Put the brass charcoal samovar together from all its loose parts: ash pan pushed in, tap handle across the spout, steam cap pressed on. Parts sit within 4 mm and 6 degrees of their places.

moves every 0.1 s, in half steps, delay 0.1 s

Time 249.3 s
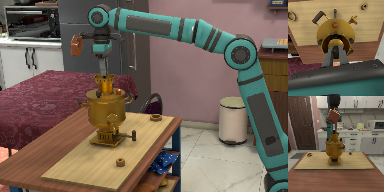C519 R457611648500600500483500401017

R502516499
R502516499
R503516500
R503510500
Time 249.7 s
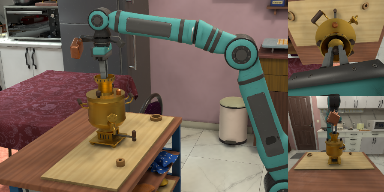C519 R457614648500600500483500401017

R502506499
hold
hold
R502498499
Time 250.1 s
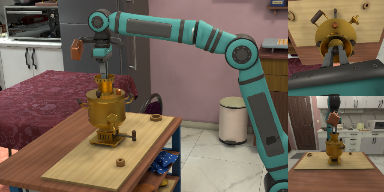C519 R457615648500600500483500401017

hold
hold
hold
R503498500500500500514
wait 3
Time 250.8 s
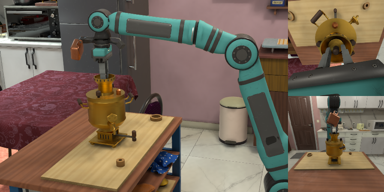C519 R457615648500600500483500401031

R503492497
R503482497
R502460499
R502428499
R515408496
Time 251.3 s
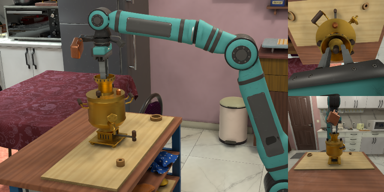C519 R457613648500600500483500401031

R546408490
R579424486
R603446483
R600468483500500500540
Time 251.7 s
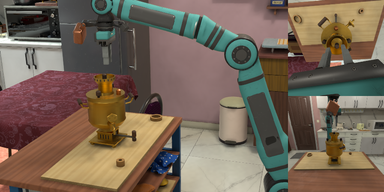C519 R462599647500600500483500401031

R577484486500500500540
R548490492500500500540
R520494496500500500540
R509496498500500500527
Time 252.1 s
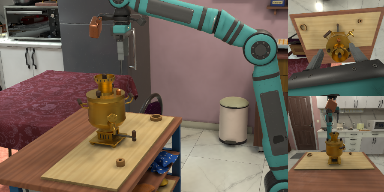C519 R479593644500600500483500401083

hold
hold
hold
hold
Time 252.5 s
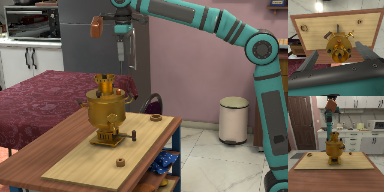C519 R479593644500600500483500401110

hold
hold
hold
hold
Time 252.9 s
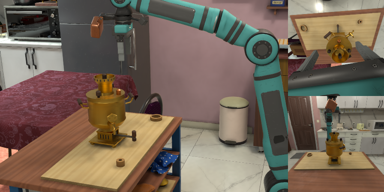C519 R479593644500600500483500401110

hold
hold
